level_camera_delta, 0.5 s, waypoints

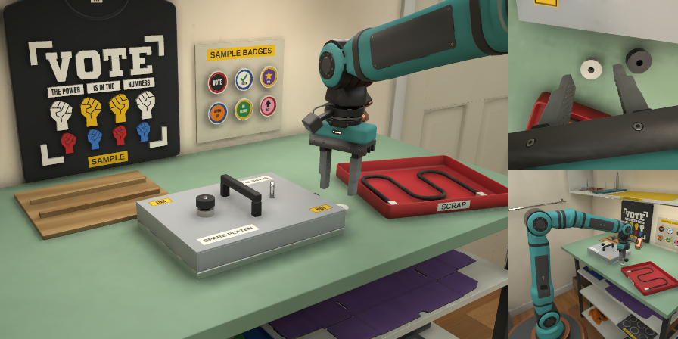R 163 376 968, -1 100 -1, -82 0 57, 46. Camera 432, 1 34 94, 100 -2 0

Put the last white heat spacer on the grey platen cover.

R507543503501497500500
